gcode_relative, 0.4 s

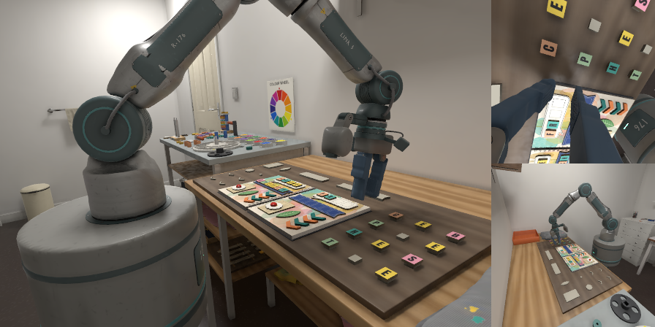R 559 -32 74, -20 -5 -98, -93 -29 21, 31. Camera 186 -606 319, 17 96 -23, 98 -19 -7

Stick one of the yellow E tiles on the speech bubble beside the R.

G91 G1 X15.2 Y-94.2 Z-6.5 A-0.8 B2.1 C0.0 S31.2
